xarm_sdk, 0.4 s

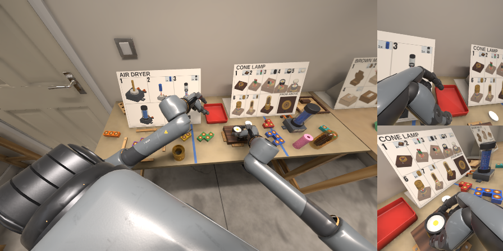R 574 -10 52, 27 66 -70, 88 -46 -9, 25, tips 17 17 123, 26 72 125, 6 45 63, -14 43 56. L 534 177 172, 46 -57 -68, -78 -63 0, 31, tips 17 -13 123, 26 -79 125, 6 -44 75, -13 -40 67. Base. Head 28 52. Camera 112 36 587, 55 29 -78, 48 -88 0
right.set_servo_cartesian([573.9, -9.9, 52.1, -172.5, -45.2, 57.3])
right.set_gripper_position(222)
right.move_thumb(16.6, 16.8, 123.4)
right.move_index(25.8, 71.7, 124.6)
right.move_middle(5.6, 44.9, 63.5)
right.move_ring(-13.6, 42.7, 56.4)
left.set_servo_cartesian([533.8, 176.6, 172.4, 179.7, -47.0, -50.8])
left.set_gripper_position(277)
left.move_thumb(16.8, -13.4, 123.4)
left.move_index(26.4, -78.8, 124.9)
left.move_middle(5.6, -43.7, 75.1)
left.move_ring(-13.1, -40.2, 66.9)
base.move(0.0, 0.0, 0.0)
head.move(28.4, 51.8)

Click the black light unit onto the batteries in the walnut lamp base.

right.set_servo_cartesian([574.4, -9.8, 55.9, -171.9, -44.0, 56.7])
right.set_gripper_position(86)
right.move_thumb(20.0, 54.4, 111.5)
right.move_index(22.8, 35.7, 109.7)
right.move_middle(5.6, 45.0, 63.5)
right.move_ring(-13.4, 42.8, 56.3)
left.set_servo_cartesian([536.5, 176.7, 171.1, 179.6, -46.9, -50.7])
left.set_gripper_position(278)
left.move_thumb(16.6, -13.0, 123.5)
left.move_index(26.5, -78.6, 124.9)
left.move_middle(5.6, -43.7, 75.2)
left.move_ring(-13.1, -40.2, 67.0)
